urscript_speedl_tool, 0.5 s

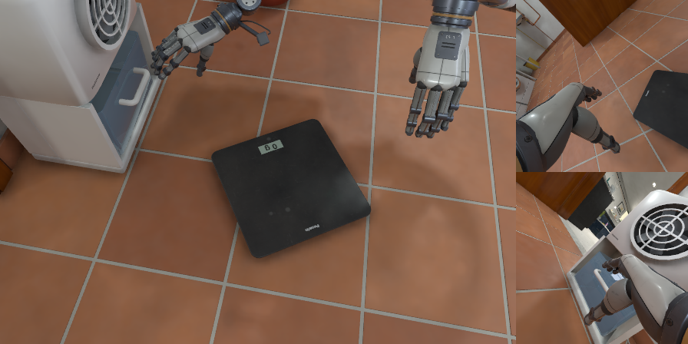R -178 741 704, -50 83 -25, -63 -55 -54, 96, tips 15 -12 123, 21 106 124, 4 106 125, -13 107 122, -28 104 102. L 271 581 481, 0 100 0, 18 0 98, 96, tips 15 12 123, 21 -106 124, 4 -106 125, -13 -107 122, -28 -104 102. Camera 920, 0 86 51, 100 0 0

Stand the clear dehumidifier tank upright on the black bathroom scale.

speedl(in_tool([0.022, 0.027, 0.028, -0.21, -0.30, 0.46]), a=5) # right
rq_move(0) # right
set_thumb([0.000, 0.000, 0.000]) # right
set_index([0.000, 0.000, 0.000]) # right
set_middle([0.000, 0.000, 0.000]) # right
set_ring([0.000, 0.000, 0.000]) # right
set_little([0.000, 0.000, 0.000]) # right
speedl(in_tool([0.000, 0.000, 0.000, 0.00, 0.00, 0.00]), a=5) # left
rq_move(0) # left
set_thumb([0.000, 0.000, 0.000]) # left
set_index([0.000, 0.000, 0.000]) # left
set_middle([0.000, 0.000, 0.000]) # left
set_ring([0.000, 0.000, 0.000]) # left
set_little([0.000, 0.000, 0.000]) # left
